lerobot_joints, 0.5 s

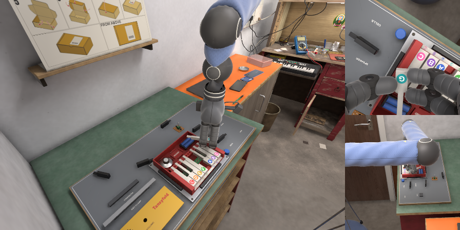R joints 97 37 -109 117 -74 -2 78, 650 -155 81, 0 0 -100, -3 100 0, 11, tips 0 -19 159, 15 15 160, -15 15 160. Torso joints 711. Camera 629 293 524, 25 -75 -60, -96 -29 -4
{"j1.pos": 96.8, "j2.pos": 37.1, "j3.pos": -109.2, "j4.pos": 117.4, "j5.pos": -74.5, "j6.pos": -2.4, "j7.pos": 77.6, "grip.pos": 7, "thumb_x.pos": 0.0, "thumb_y.pos": -18.6, "thumb_z.pos": 158.9, "index_x.pos": 15.2, "index_y.pos": 15.0, "index_z.pos": 160.0, "middle_x.pos": -15.2, "middle_y.pos": 15.0, "middle_z.pos": 160.0, "t1.pos": 711.3}

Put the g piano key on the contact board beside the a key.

{"j1.pos": 98.3, "j2.pos": 28.4, "j3.pos": -113.3, "j4.pos": 115.4, "j5.pos": -69.3, "j6.pos": -1.9, "j7.pos": 109.4, "grip.pos": 0, "thumb_x.pos": 0.0, "thumb_y.pos": -15.4, "thumb_z.pos": 157.3, "index_x.pos": 15.2, "index_y.pos": 12.5, "index_z.pos": 158.9, "middle_x.pos": -15.2, "middle_y.pos": 12.4, "middle_z.pos": 159.0, "t1.pos": 713.9}
